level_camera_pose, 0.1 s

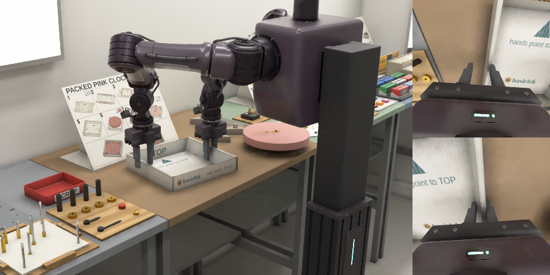R 21 780 2013, -2 100 -2, 76 3 65, 20. L -194 737 1834, 1 100 1, 76 -1 65, 38. Base. Camera 802, 0 33 94, 100 -1 0
R505695753498600498576503565020 L452684709501600501576499565038 B500500500

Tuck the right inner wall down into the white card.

R506696754500600500576500565000 L452687708500600499576501565038
